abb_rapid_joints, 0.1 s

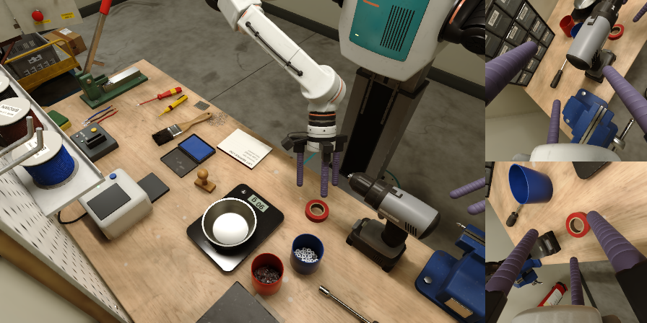R joints 102 18 70 109 49 57 74, 574 142 97, 41 40 -82, 31 -91 -28, 89. L joints 152 117 49 121 79 76 -67, 541 434 244, 68 -48 -55, -70 -64 -30, 116. Torso joints 779. Camera 1033 357 771, -43 -47 -77, -70 71 -4
T_ROB_R: MoveAbsJ [101.7,18.2,70.3,108.9,48.9,57.4,74.2], vmax, fine, tool0;
T_ROB_R: g_MoveTo 89.3;
T_ROB_L: MoveAbsJ [151.5,117.0,48.5,120.9,78.5,75.6,-67.3], vmax, fine, tool0;
T_ROB_L: g_MoveTo 116.0;
Set_torso [778.8];

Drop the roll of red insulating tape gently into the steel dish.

T_ROB_R: MoveAbsJ [100.8,17.8,70.0,108.7,47.8,56.8,74.9], vmax, fine, tool0;
T_ROB_L: MoveAbsJ [151.5,117.1,48.6,121.0,78.5,75.6,-67.3], vmax, fine, tool0;
